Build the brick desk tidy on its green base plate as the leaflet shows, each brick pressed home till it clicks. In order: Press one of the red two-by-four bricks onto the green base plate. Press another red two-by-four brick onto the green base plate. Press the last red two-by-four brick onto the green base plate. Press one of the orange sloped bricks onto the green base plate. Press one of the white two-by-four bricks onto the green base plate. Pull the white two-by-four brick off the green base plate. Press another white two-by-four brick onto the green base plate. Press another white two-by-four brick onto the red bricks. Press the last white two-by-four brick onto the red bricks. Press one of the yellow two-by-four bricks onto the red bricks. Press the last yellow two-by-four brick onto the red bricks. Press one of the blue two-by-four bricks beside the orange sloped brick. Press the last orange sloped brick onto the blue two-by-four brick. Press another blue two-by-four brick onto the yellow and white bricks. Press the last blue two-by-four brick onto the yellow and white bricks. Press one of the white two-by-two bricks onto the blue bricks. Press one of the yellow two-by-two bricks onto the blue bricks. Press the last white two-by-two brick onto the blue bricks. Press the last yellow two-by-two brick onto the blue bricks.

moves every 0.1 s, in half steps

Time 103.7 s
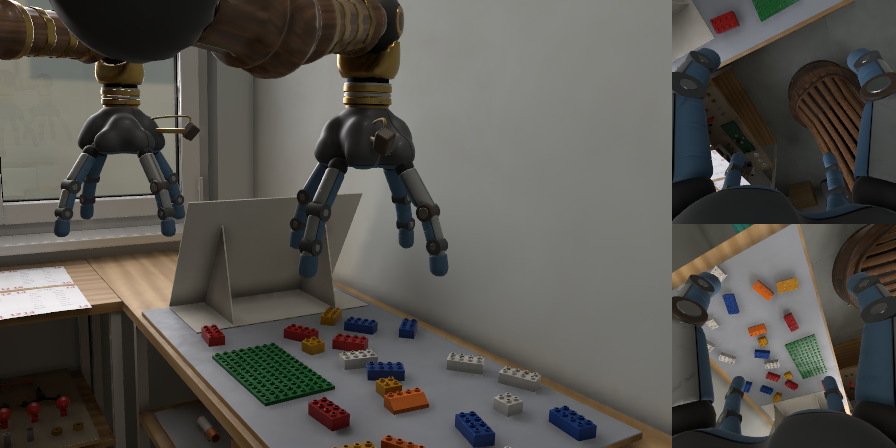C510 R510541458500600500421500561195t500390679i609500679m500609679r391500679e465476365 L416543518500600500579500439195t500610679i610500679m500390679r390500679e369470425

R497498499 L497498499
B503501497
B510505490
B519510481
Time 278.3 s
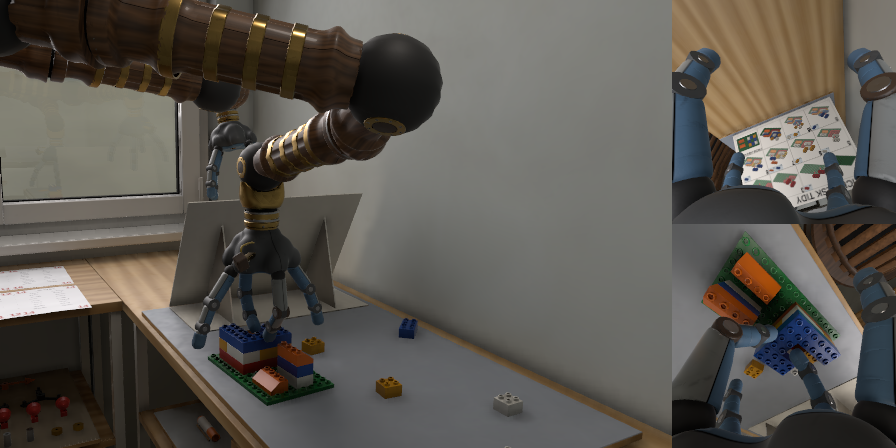C510 R471590525500600500445500583032t500474677i617500677m500525677r384500677e514489436 L441551690520597485560500580195t500610679i610500679m500390679r390500679e438486596

R567454546500480500500t500497501i523500486m500504502r480500488
R592476563500472500500r480500488
R603494570500470500500t500501501i513500490r485500489e500486542
R606502571500468500500t500500501i509500493r490500493e498492549
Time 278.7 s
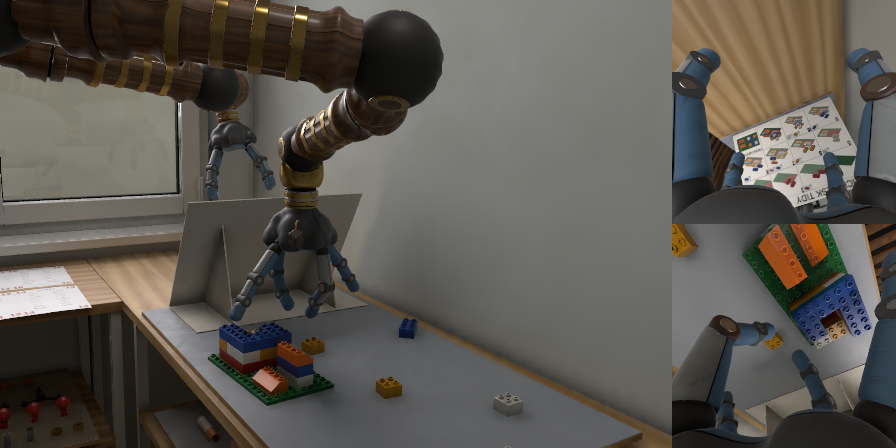C510 R490584538500600499430500571039t500470678i639500663m500529678r360500663e515482442 L441551690520597486560499580195t500610679i610500679m500390679r390500679e438486596

R606502571502468499500i506500495e496498554
R606504571501470497500r497500497e492506562
R606506571503470497500e489512565
R604512571503468497500i503500497e484520576
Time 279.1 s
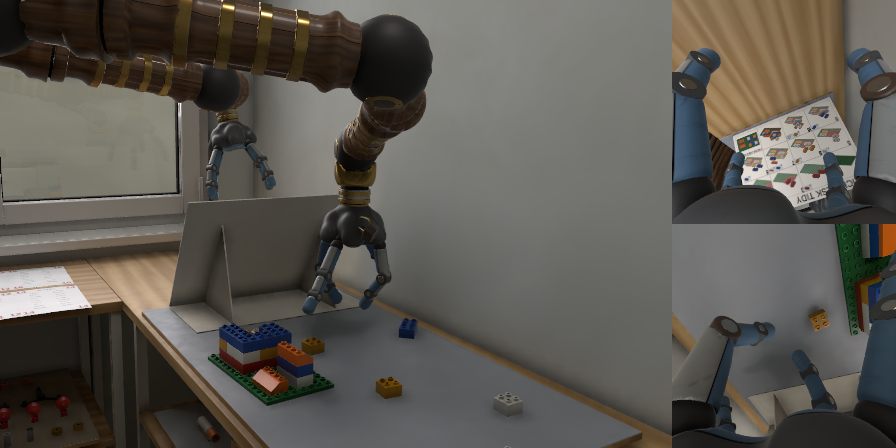C510 R514586554499600499414500552039t500470679i642500661m500529679r355500658e514483455 L441551690520597486560499580195t500610679i610500679m500390679r390500679e438486596

R603520570501470497500e478526586
R594528562501472497500e472534588
R585534555503476497500e467538582
R566542542503482497500i505500496e464544578
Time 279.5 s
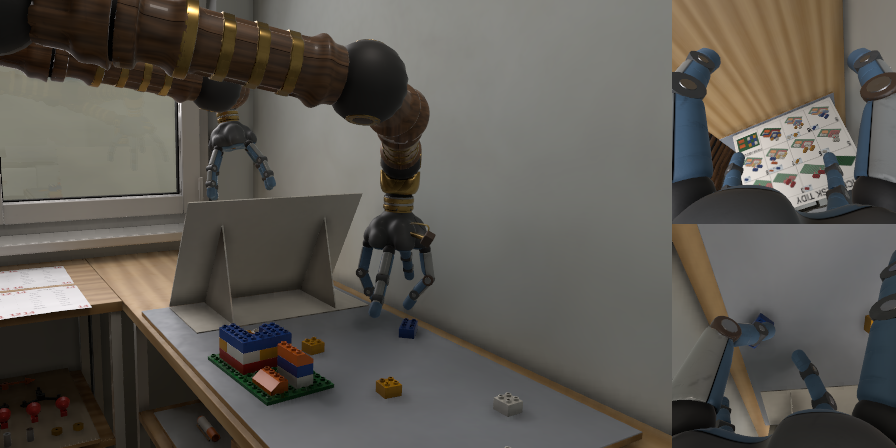C510 R535591569498600499405499532039t500470679i643500661m500529678r354500657e508489473 L441551690520597486560499580195t500610679i610500679m500390679r390500679e438486596

R544550527502486495500e466542565
R521540512i503500497
R507518502501498496500
Rr499500500
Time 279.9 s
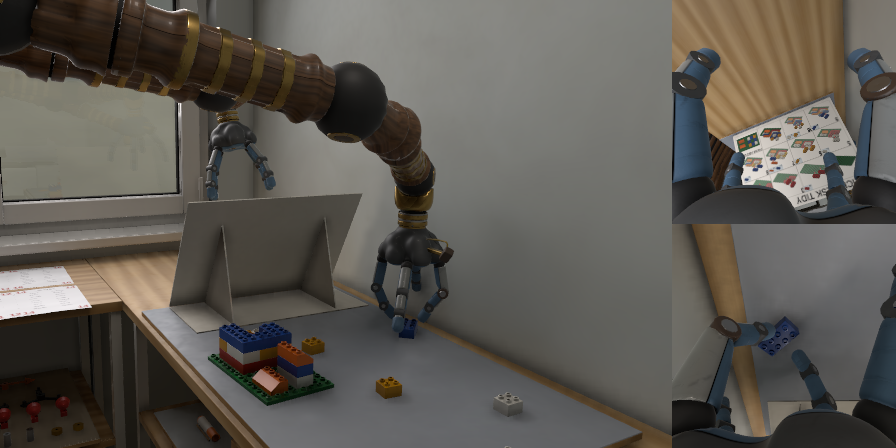C510 R542599573499600499403500525039t500470679i646500657m500529678r355501658e504494481 L441551690520597485560499580195t500610679i610500679m500390679r390500679e438486596

hold
Rr500499501
R499510498r499499499
R500530500i499500501
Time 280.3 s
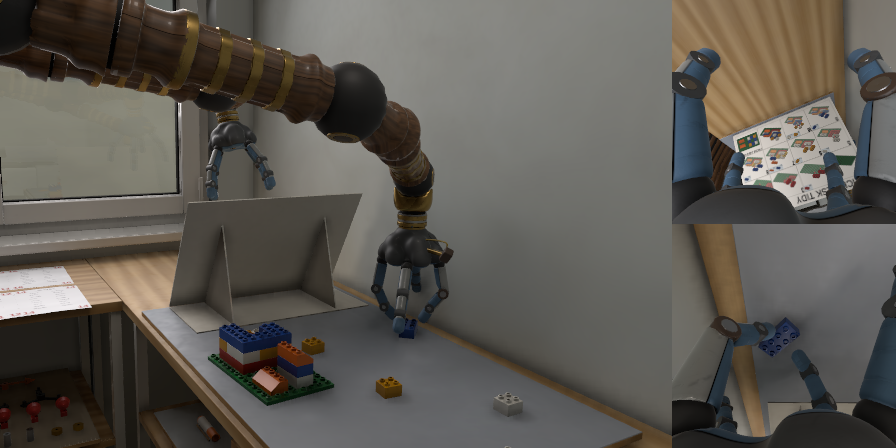C510 R542600573500600500403500525039t500470679i647500657m500529678r355501658e503495482 L441551690520597485560500580195t500610679i610500679m500390679r390500679e438486596

R500534500
R499524498t500501500
R499510498502502499500t500505500m500496501r499499499
Rt500505500
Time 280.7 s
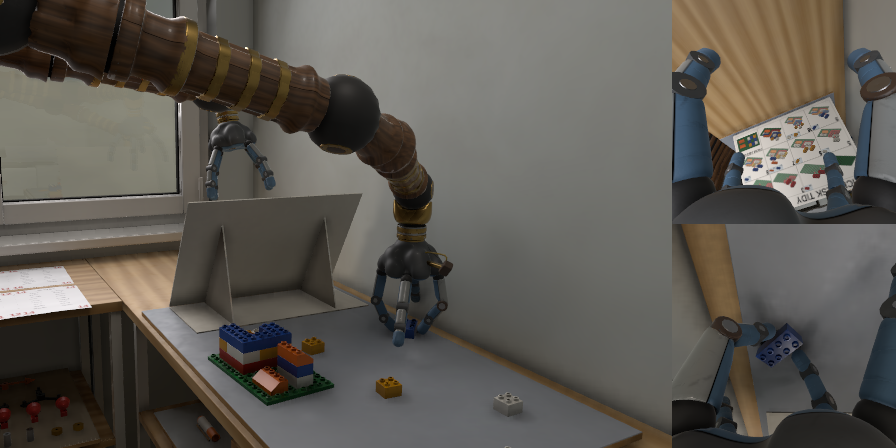C510 R542606574500600500403500525037t500472679i646500658m500529679r355501658e502498483 L441551690520597485560500580195t500610679i610500679m500390679r390500679e438486596

R501496496t500506500m500495500
R499494498t500505500m500494500
R497480497t500507496i498500502m500488494r501498501
R496456495t500516491i493500506m500475486r506498505
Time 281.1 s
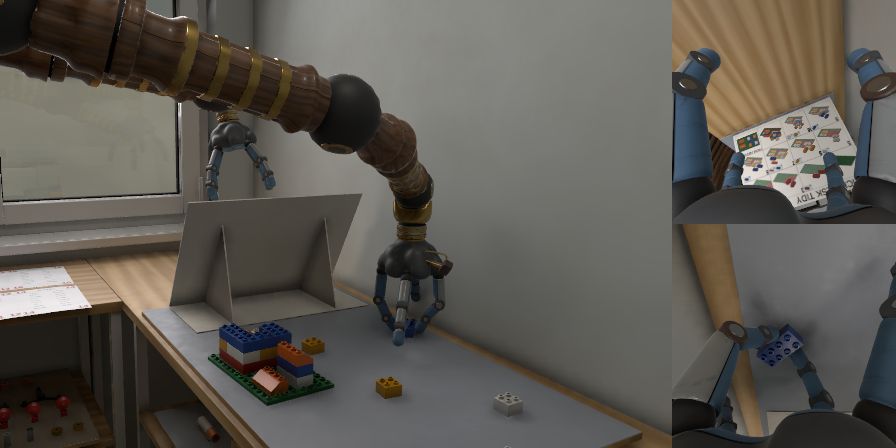C510 R542604573500600500403500525028t500477679i645500658m500524680r355501659e502498482 L441551690520597485560500580195t500610679i610500679m500390679r390500679e438486596

R479434488500508500500t500520487i492500506m500470480r508499506e520462478
R452424479500514500500t500518489i492500506m500474484r508500506e529448462
R429426468501518502500t500515492i492500506m500478488r508500506
R409438458499524503500t500518490i492500505m500473484r508500505
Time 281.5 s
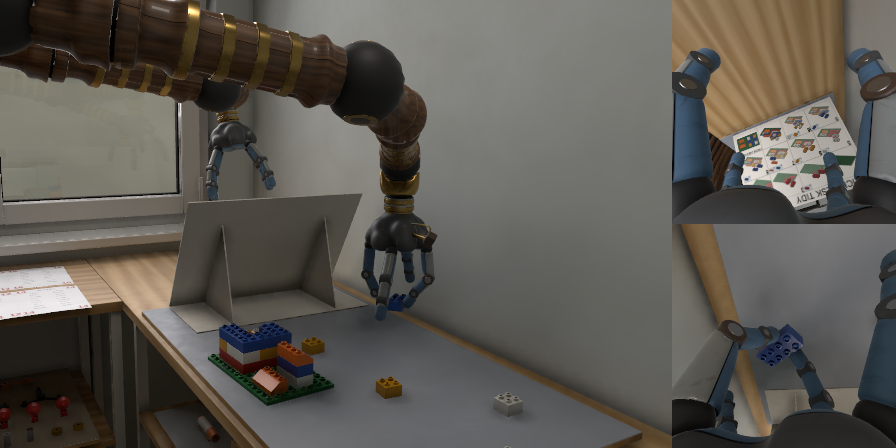C510 R533589570501600501406501534025t500478678i636500666m500523678r364500666e509487471 L441551690520597485560500580195t500610679i610500679m500390679r390500679e438486596

R394454453499528503500t500523486i492500505m500468479r508500505e520472448
R385468452499530503500t500523487i492500505r508500505e515478452
R380480449499532503500t500522487i492500505m500468480r508500505e511488458
R377490446499532504500i491500505r509500505e508494468
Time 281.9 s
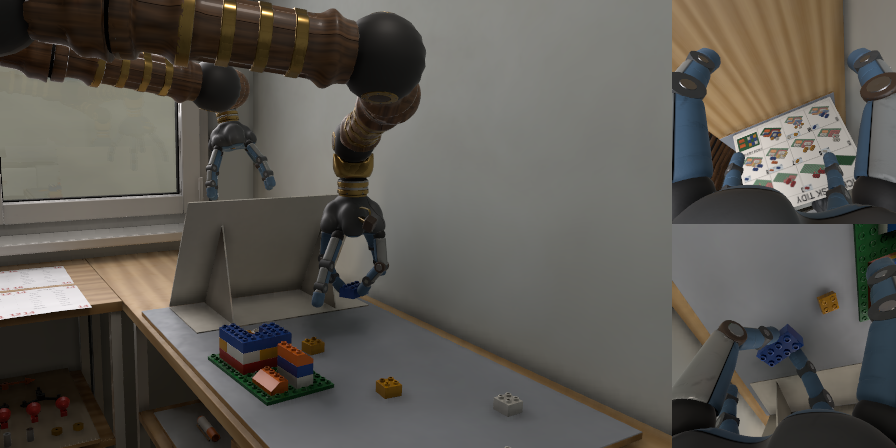C510 R508582559502600501416501555025t500478678i626500672m500523678r374500672e513480459 L441551690520597485560500580195t500610679i610500679m500390679r390500679e438486596

R377494446499530503500i492500504m500469480r508500504e505500473
R377498446499532503500r507500503e502510482
R378504448499532504500t500521488i495500502m500469481e499516492
R380512449499530504500e498524494
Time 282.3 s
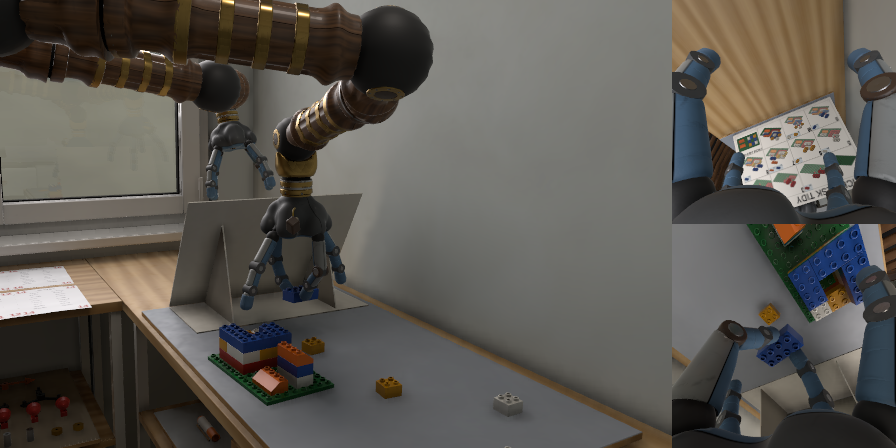C510 R482581548501600501432500573025t500478678i617500676m500523678r383500676e514480453 L441551690520597485560500580195t500610679i610500679m500390679r390500679e438486596

R392520453499526503500e495532504
R422532466499520503500e493538509
R455534480499512503500
R480518490
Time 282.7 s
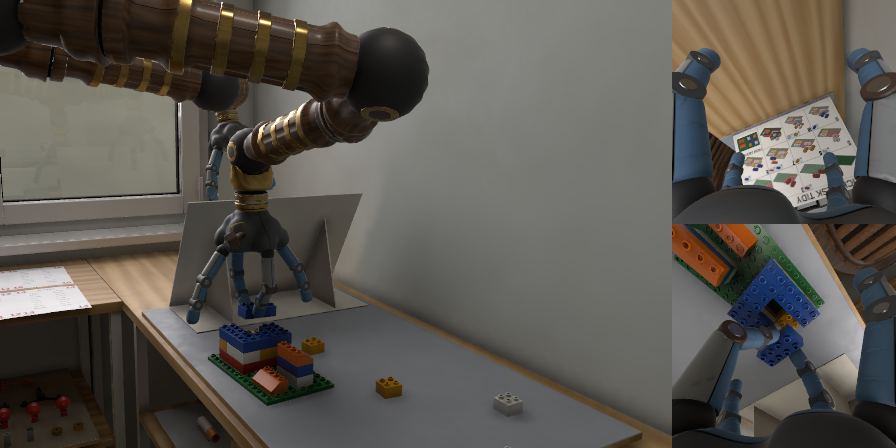C510 R465587541501600501444500583025t500478678i615500677m500523678r384500677e513487454 L441551690520597485560500580195t500610679i610500679m500390679r390500679e438486596

R494504496t500520489m499472483r501500501
Rt500514493i498500501m499480489r502500501
Rt500509495m500487493
R499502498t500509495i499500500
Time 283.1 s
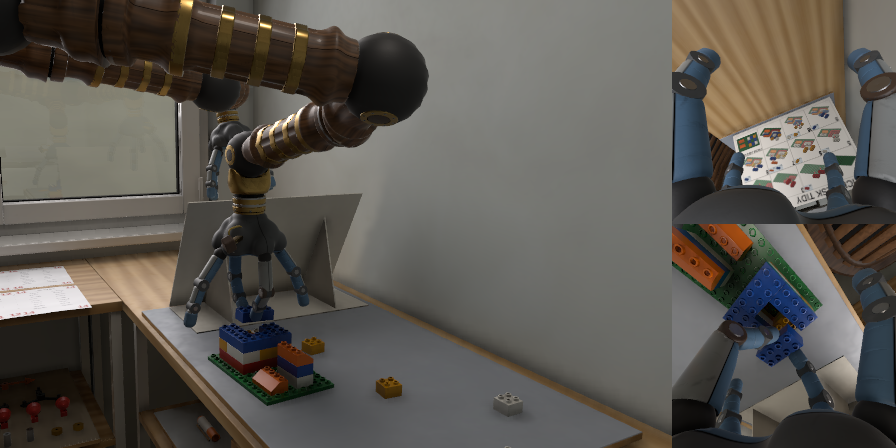C510 R464588541500600500444500583026t500478679i614500678m500523678r385500677e513487454 L441551690520597485560500580195t500610679i610500679m500390679r390500679e438486596

R501512496
R500522494500498500500t500510495i501500500m500485493r499500500
R502526493
R500520494
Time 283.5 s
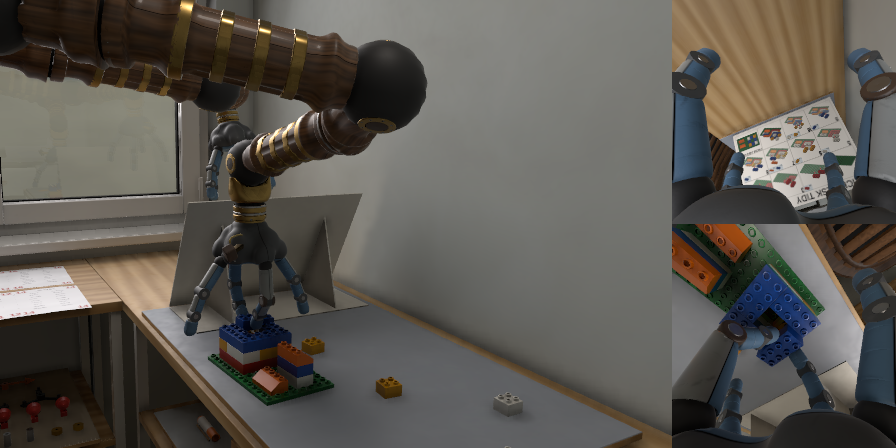C510 R465592540500600500444500583026t500477678i615500677m500523679r385500677e513490453 L441551690520597485560500580195t500610679i610500679m500390679r390500679e438486596

R497510492500500500500
R495504493
R495500498
Rt500511495m500484492
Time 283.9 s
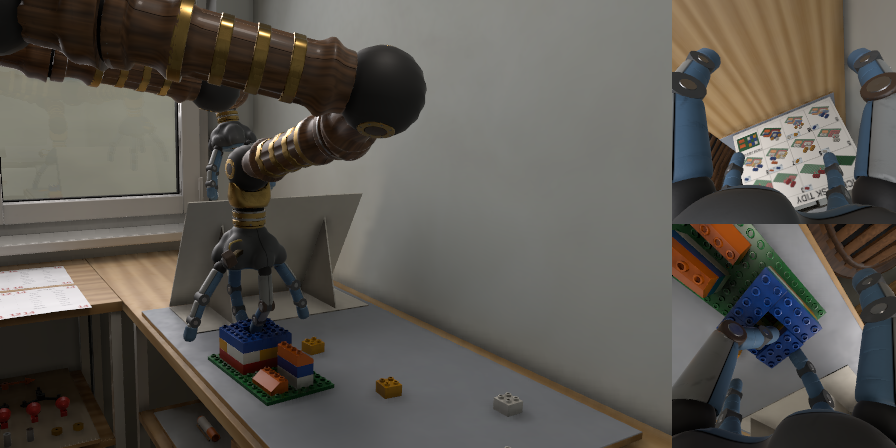C510 R464594539500600500444500583026t500477678i615500678m500523679r385500677e513491453 L441551690520597485560500580195t500610679i610500679m500390679r390500679e438486596

R500504500
R502512499t500510495m500486493
R501522497t500512494m500483492
R501528497t500514493i501500499m500481490
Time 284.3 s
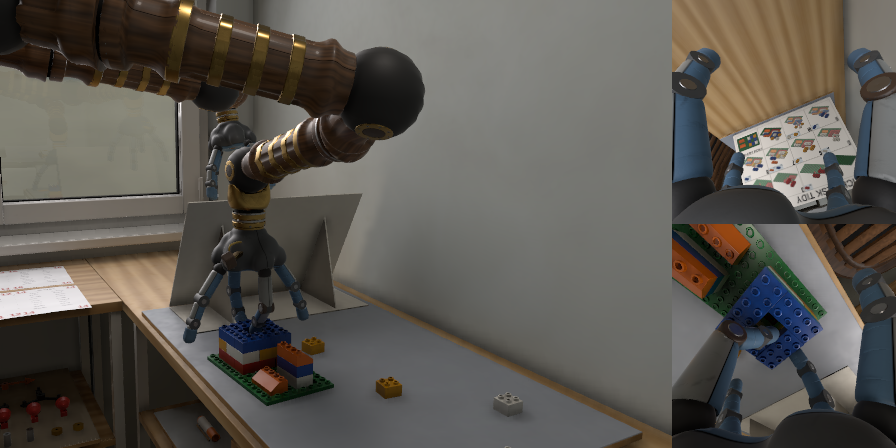C510 R464595539500600500444500583025t500478678i615500678m500523678r385500677e512492453 L441551690520597485560499580195t500610679i610500679m500390679r390500679e438486596

R501524497t500516491m499477487
Rt500519490m499474485
Rt500521487m499469481
Rt500524486m500466478
R499512498t500524485
R499514498t500525485m500465477
R499518498
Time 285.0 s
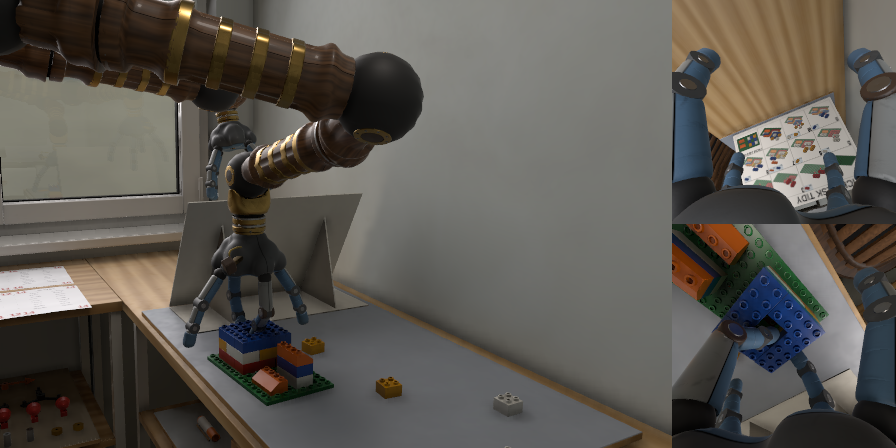C510 R464597539500600500444500583024t500478678i616500677m501522677r385500677e512493453 L441551690520597485560499580195t500610679i610500679m500390679r390500679e438486596

R499520498t500525484m499464476
R499522498e498506507
Rt500526484e498508505
Rm500464476
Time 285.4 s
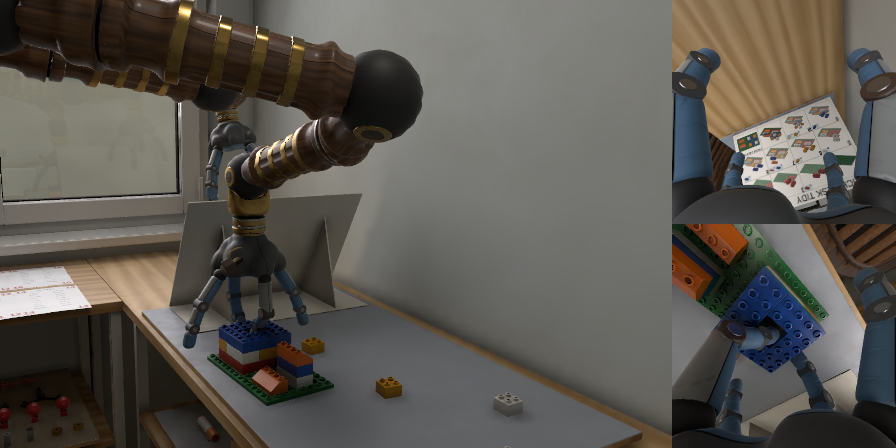C510 R464597539500600500444500583024t500478677i616500677m500522677r385500677e512493454 L441551690520597485560499580195t500610679i610500679m500390679r390500679e438486596

hold
hold
R501512497t500516491m500477487
R501504497t500503499m500495499
R499502498t500499500m500501500
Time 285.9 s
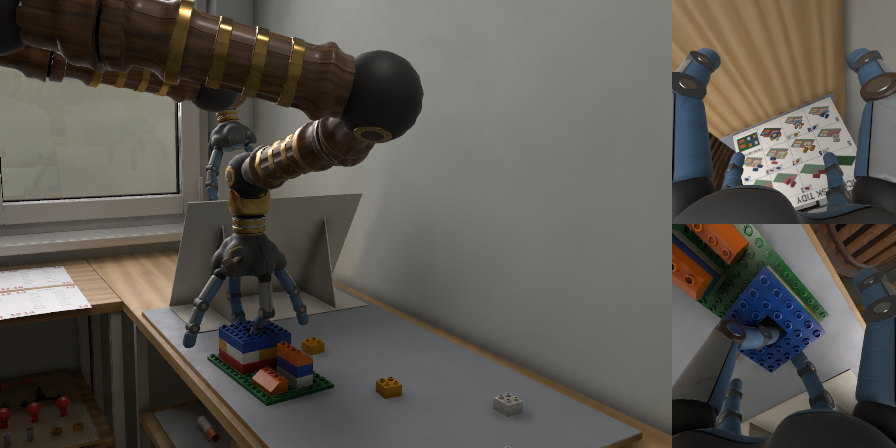C510 R464597539500600500444500583026t500477678i616500677m501523677r385500677e512493454 L441551690520597485560500580195t500610679i610500679m500390679r390500679e438486597

R499496498t500499500
R501488497t500499499m500501499
R501476497t500499499m500501499
R499462498t500499499
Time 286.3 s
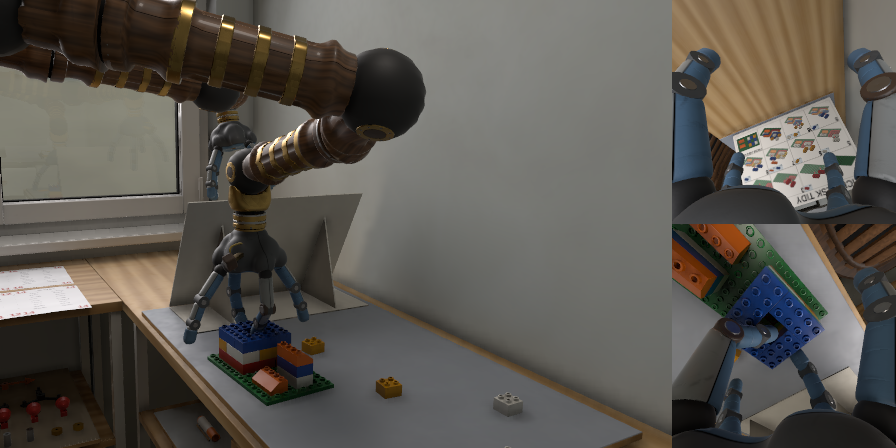C510 R464594539500600500444500583031t500475678i616500677m501525678r385500677e513491453 L441551690520597485560500580195t500610679i610500679m500390679r390500679e438486596

R504454494t500499500e506470494
R532452482t500499500i509500496m500501500r491500496e511460471
R565454468t500497501i519500490m500503501r483500491
R588470454500502500500t500497501i520500488m500504501r483500490
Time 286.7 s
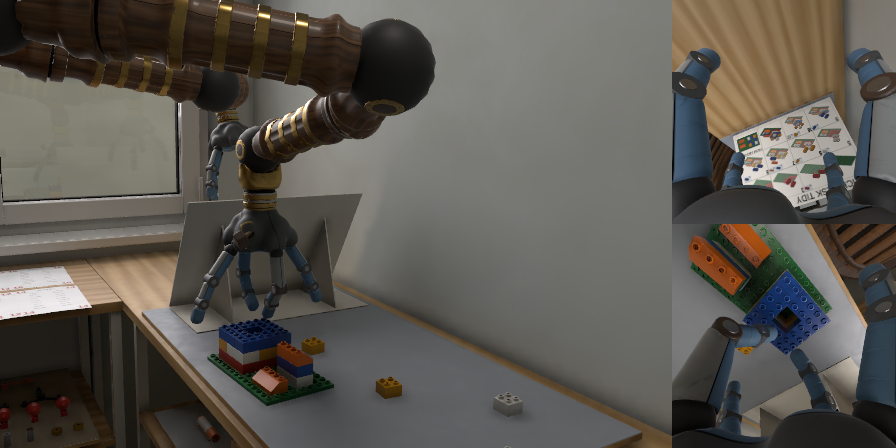C510 R472584536500600500444500583033t500473678i625500673m501526677r376500674e515483446 L441551690520597485560500580195t500610679i610500679m500390679r390500679e438486596

R603488449t500497501i516500489m500503501r485500490
R608500447500502500500i512500490r487500490e502480423
R607502447i509500493m499501501r489500491e499484430
R607502447500502500500r492500493e496488436
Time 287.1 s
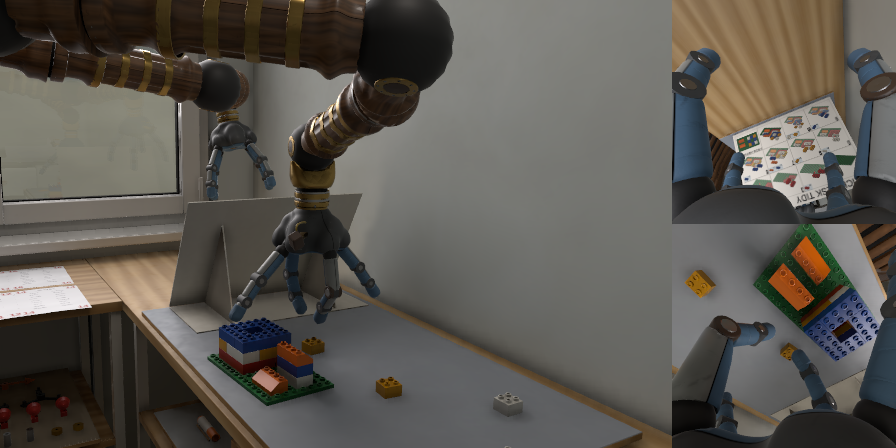C510 R495583525500600500445500583039t500471678i643500660m500529678r359500662e515479428 L441551690520597485560500580195t500610679i610500679m500390679r390500679e438486596

R607502447i503500498e494490443
R607502447499502498500e494492453
R605502448499504498500e494494458
R605504448
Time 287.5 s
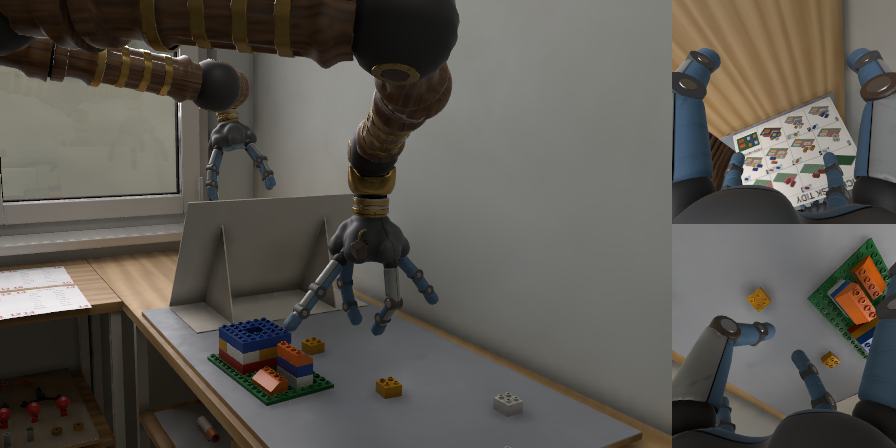C510 R519584513499600500446500584039t500471679i646500658m500529679r354500658e514476415 L441551690520597485560500580195t500610679i610500679m500390679r390500679e438486596

R607506447
R605510450499502498500e495508479
R605512450e497512491
R605516450499502498500e497518497
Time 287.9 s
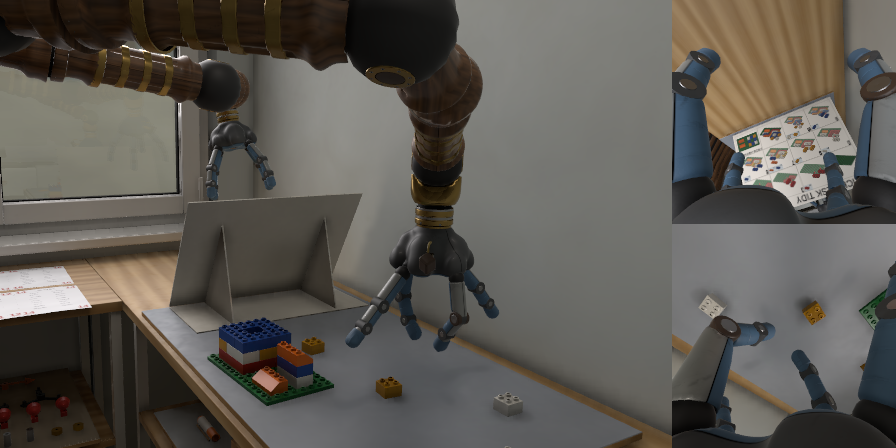C510 R543586502499600500447500585039t500471679i646500658m500529679r354500658e512478409 L441551690520597486560499580195t500610679i610500679m500390679r390500679e438486596

R603522449e499520504
R597530451501502497500
R589538458
R565542468499502496500
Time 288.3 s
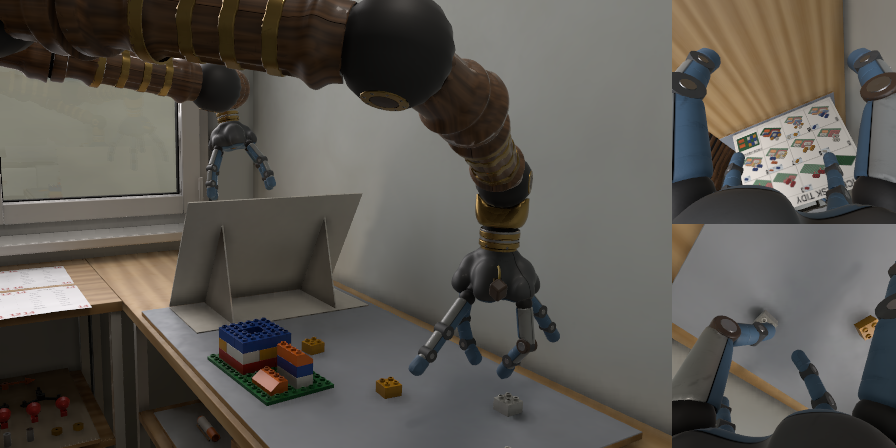C510 R566593491499600500448499585039t500471679i646500658m500529679r354500658e512484409 L441551690520597486560499580195t500610679i610500679m500390679r390500679e438486596

R536542483
R513524493
R500506500
hold
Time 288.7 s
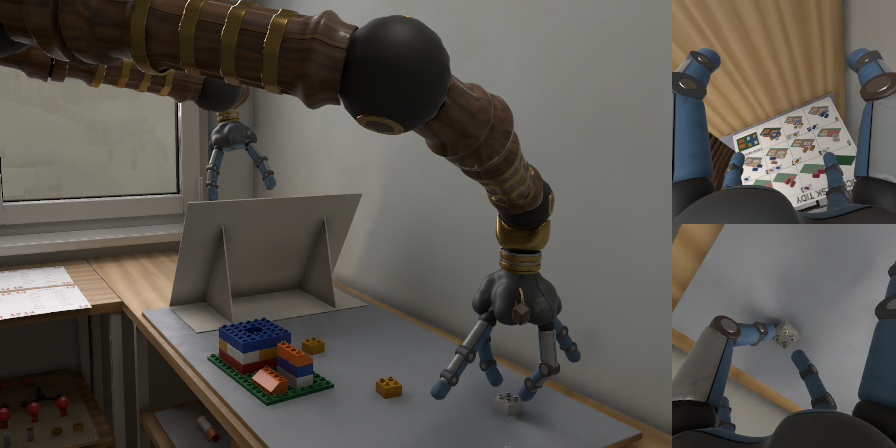C510 R571599489500600500448500586039t500471679i646500658m500529679r354500658e512488411 L441551690520597486560499580195t500610679i610500679m500390679r390500679e438486596

hold
hold
hold
R496496501
R496496501e502500512
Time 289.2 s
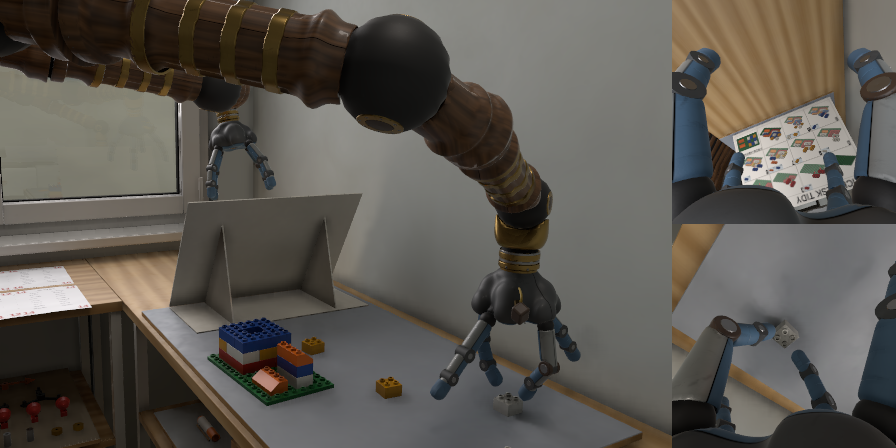C510 R571599489500600500448500586039t500471679i646500658m500529679r354500658e512488411 L441551690520597486560500580195t500610679i610500679m500390679r390500679e438486596

Re502500512
R496498501
hold
R498498501
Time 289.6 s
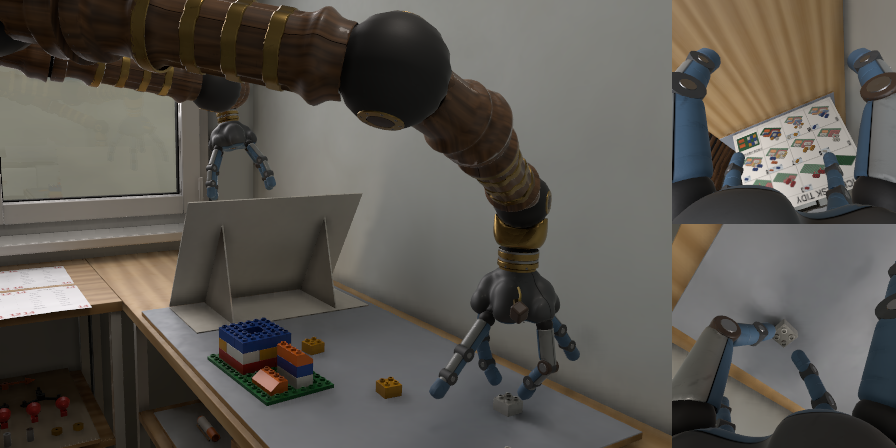C510 R571599489500600500448501586039t500471679i646500658m500529679r354500658e512487412 L441551690520597486560499580195t500610679i610500679m500390679r390500679e438486596

R498508501500502500500
R498526501501504502500
R498532501
R498522501
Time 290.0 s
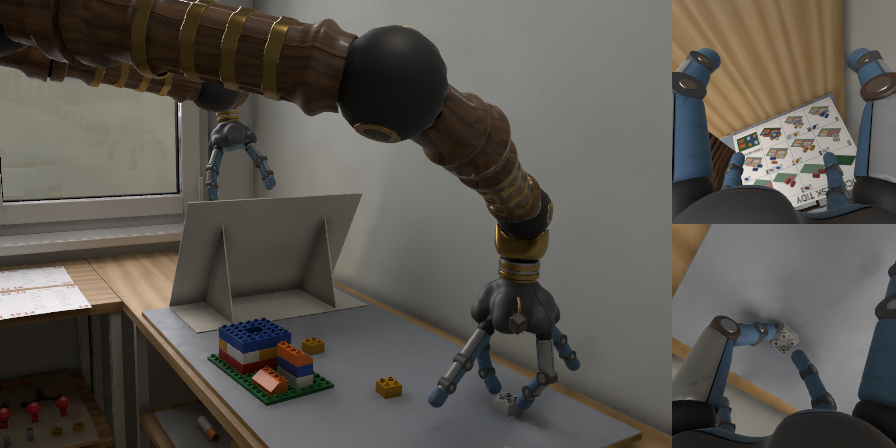C510 R571604489499600500450500587039t500471679i646500658m500529679r354500658e511491413 L441551690520597486560499580195t500610679i610500679m500390679r390500679e438486596

R497508499t500504500m500495500
hold
Rt500504500m500495500
R498494501t500504500m500495500
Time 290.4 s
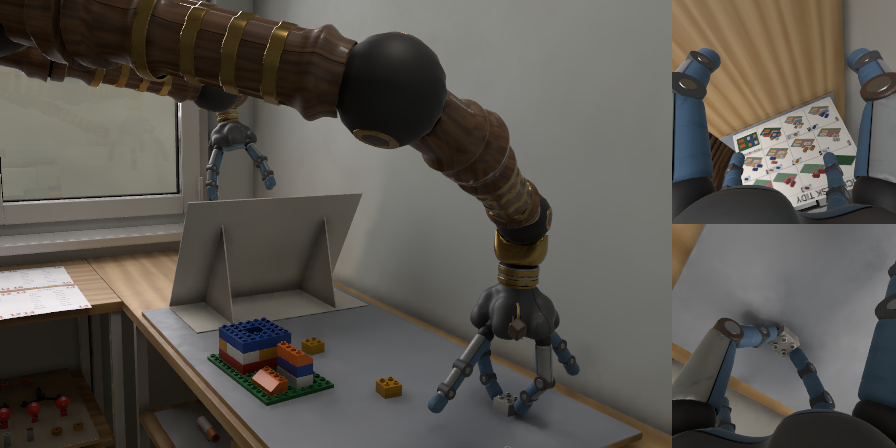C510 R571605489499600500450500587031t500474679i646500658m500525679r354500658e511492414 L441551690520597486560499580195t500610679i610500679m500390679r390500679e438486596

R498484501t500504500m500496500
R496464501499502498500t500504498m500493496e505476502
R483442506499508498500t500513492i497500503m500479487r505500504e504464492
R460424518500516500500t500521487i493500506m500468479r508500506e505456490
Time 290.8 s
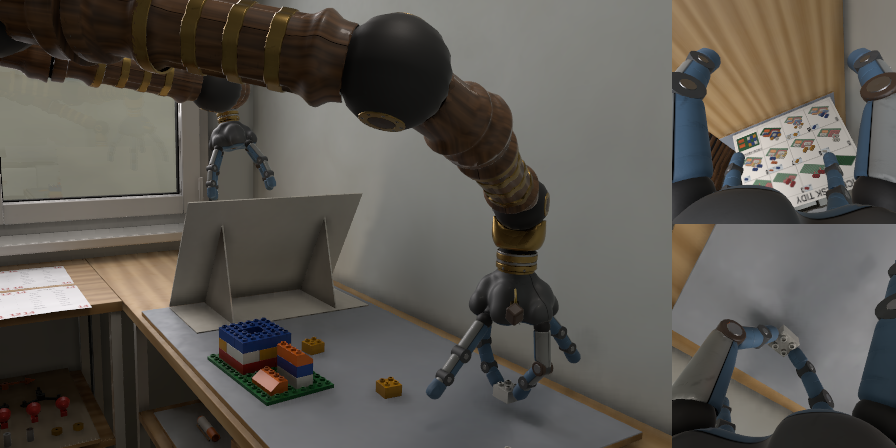C510 R569598490500600500452501588026t500476678i645500658m500522678r355500658e512486411 L441551690520597485560500580195t500610679i610500679m500390679r390500679e438486596

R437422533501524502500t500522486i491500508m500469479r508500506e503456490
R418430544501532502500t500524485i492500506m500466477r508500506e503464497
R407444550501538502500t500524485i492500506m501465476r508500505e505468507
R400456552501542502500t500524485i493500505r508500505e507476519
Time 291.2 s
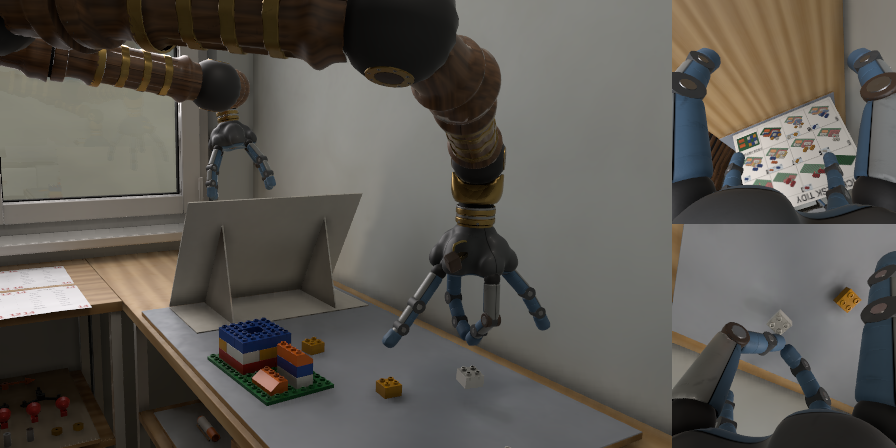C510 R553583499501600500474500597000t500491670i632500669m499504668r366500666e512476408 L441551690520597485560499580195t500610679i610500679m500390679r390500679e438486596

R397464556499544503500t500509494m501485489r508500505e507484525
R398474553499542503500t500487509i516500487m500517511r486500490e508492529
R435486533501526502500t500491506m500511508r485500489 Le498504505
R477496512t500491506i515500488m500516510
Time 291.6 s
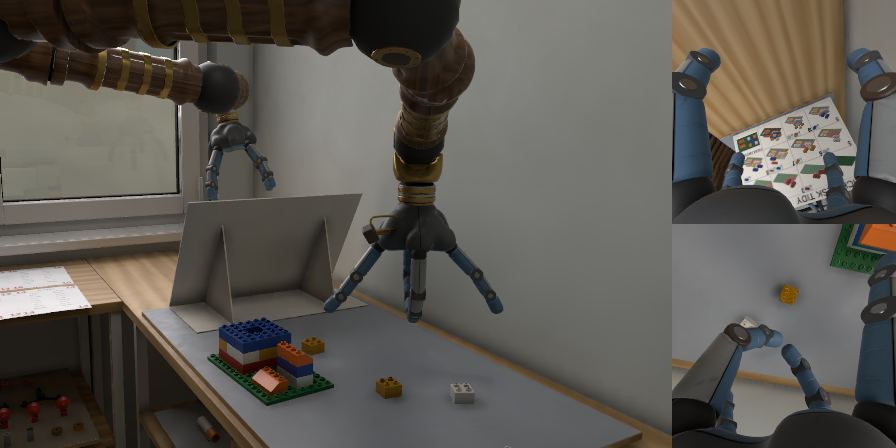C510 R534578509501600500503500600011t500482676i637500665m500513674r360500662e513472412 L441551690520597485560500580195t500610679i610500679m500390679r390500679e438487596

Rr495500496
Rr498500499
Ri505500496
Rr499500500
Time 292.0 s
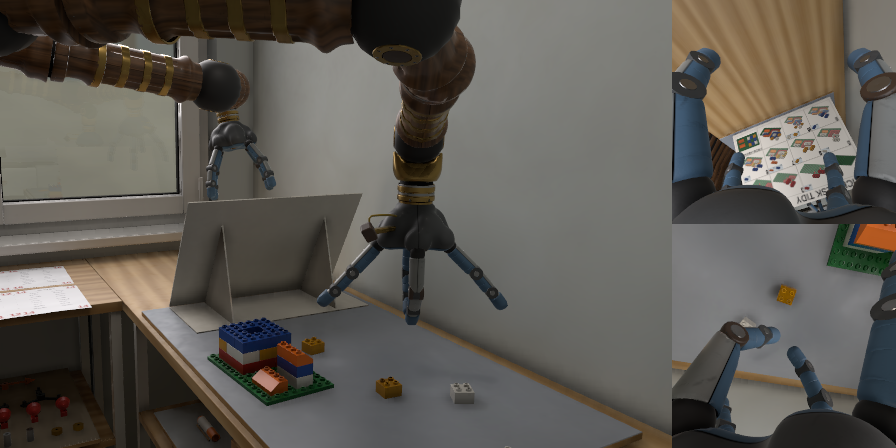C510 R534578509500600500503500600021t500479679i643500660m500520679r354500658e513472412 L441551690520597486560500580195t500610679i610500679m500390679r390500679e438486596

R499492498t500497500m500503500
R506478494t500492500i501500499m500509500
R521472486500502500500t500496500m500504500
R548490473500506500500t500494500m500507500
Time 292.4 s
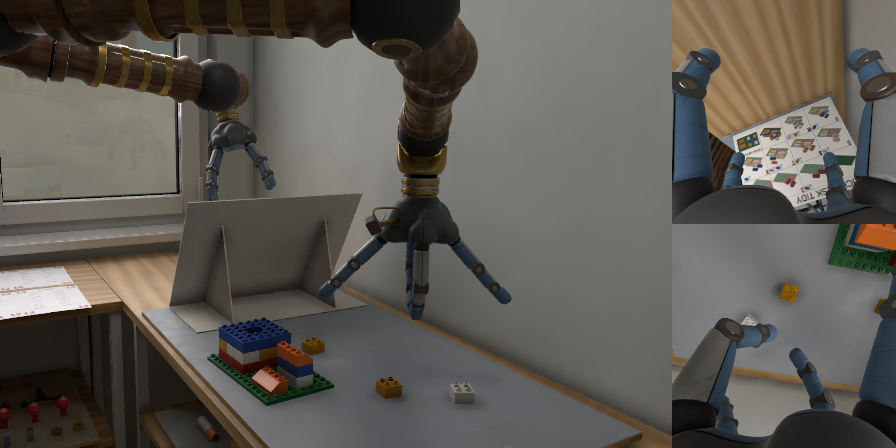C510 R536574508500600500503500600033t500474679i646500657m500526679r355500659e513470411 L441551690520597485560500580195t500610679i610500679m500390679r390500679e438486596

R567518461500508500500e499518496
R568548459500508500500e500530500
R558570465499506498500e498546507
R540582475499504498500e498558511
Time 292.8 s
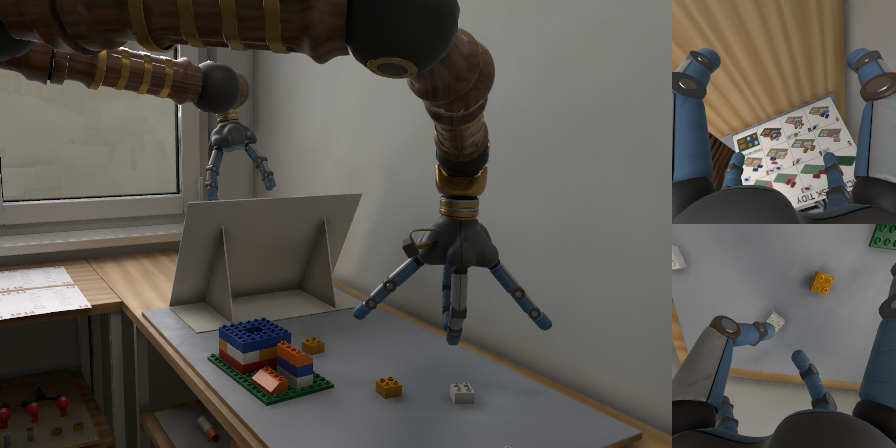C510 R550584500499600500509500600040t500470679i646500657m500530678r355500659e512477409 L441551690520597485560500580195t500610679i610500679m500390679r390500679e438487596

R526578482e497554516
R511568490499502498500e498548518
R506544498e500530517
R497522499e500518511
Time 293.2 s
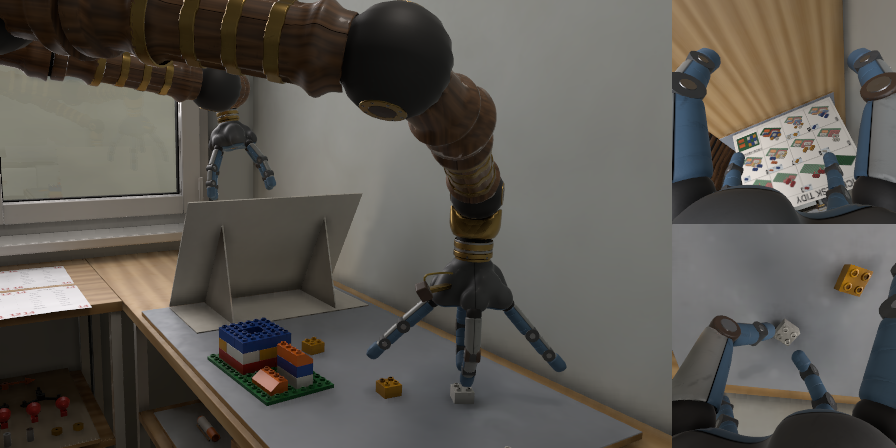C510 R555598497499600500510500599040t500470679i646500657m500530678r355500659e512486411 L441551690520597486560499580195t500610679i610500679m500390679r390500679e438486596

Re501506508
R498496501
hold
R498500501500496500500
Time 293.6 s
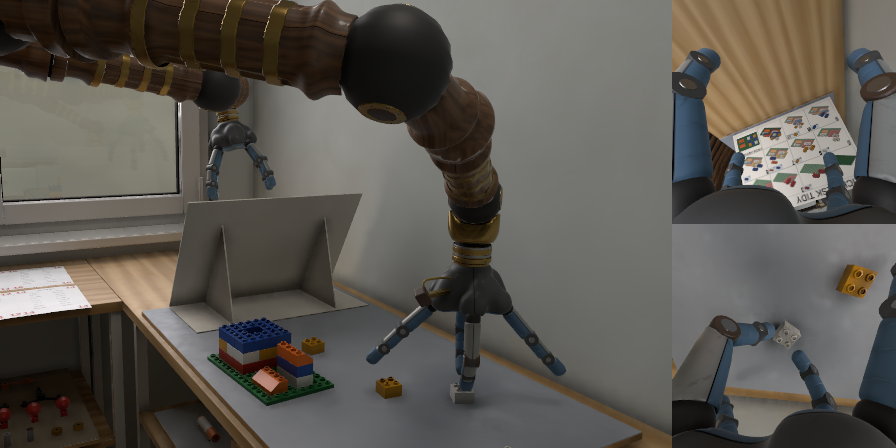C510 R555599497500600500510500599040t500470679i646500657m500530678r355500659e512486411 L441551690520597486560499580195t500610679i610500679m500390679r390500679e438486596

R498502505502486499500
R496508508502480499500
R497518503500484500500
R496526501499490498500
